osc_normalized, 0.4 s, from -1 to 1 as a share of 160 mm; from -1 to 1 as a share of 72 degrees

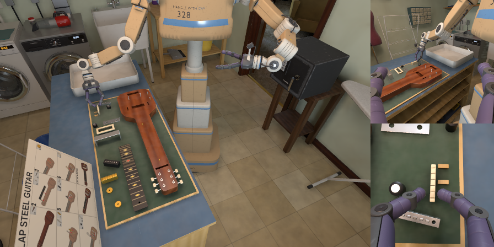R 360 -581 51, 48 22 -85, 41 -91 0, 16, tips 0 -18 146, 0 15 146. L 381 128 372, -25 -97 -7, -97 25 0, 126, tips 0 75 146, 0 -74 147. Base. Camera 1321 -1 888, -70 -3 -71, -4 100 -1

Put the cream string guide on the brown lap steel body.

[-0.001, -0.003, -0.076, 0.002, 0.000, 0.000, 0.67, 0.000, 0.000, 0.000, 0.000, 0.000, 0.000, 0.000, 0.000, 0.000, 0.000, 0.000, 0.000, -1.00, 0.000, 0.000, 0.000, 0.000, 0.000, 0.000, 0.000, 0.000, 0.000]
